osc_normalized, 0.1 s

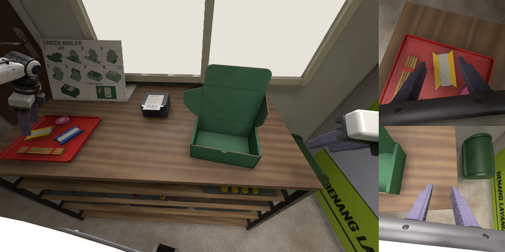R 460 -280 152, 45 1 -89, 3 -100 0, 40. L 387 739 59, -29 40 -87, 81 59 0, 68. Base. Camera 149 19 461, 69 17 -71, 24 -97 0

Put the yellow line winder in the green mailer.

[0.000, 0.000, 0.000, 0.000, 0.000, 0.000, 0.38, -0.002, 0.005, -0.058, 0.000, 0.000, -0.007, -0.06, 0.000, 0.000, 0.000]
